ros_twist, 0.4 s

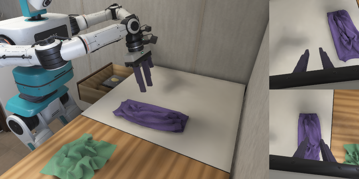R 597 12 988, 28 1 -96, -19 -98 -6, 44. L 523 268 960, 42 -5 -91, -12 -99 0, 39. Base. Camera 841 -700 1417, -33 79 -51, 92 38 -1

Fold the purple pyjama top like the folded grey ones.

right_twist: {linear: {x: -0.024, y: -0.004, z: 0.010}, angular: {x: 0.02, y: 0.04, z: -0.02}}
right_gripper: {position: 0.044}
left_twist: {linear: {x: 0.000, y: 0.000, z: 0.000}, angular: {x: 0.00, y: 0.00, z: 0.00}}
left_gripper: {position: 0.039}
cmd_vel: {linear: {x: 0.000, y: 0.000}, angular: {z: 0.000}}
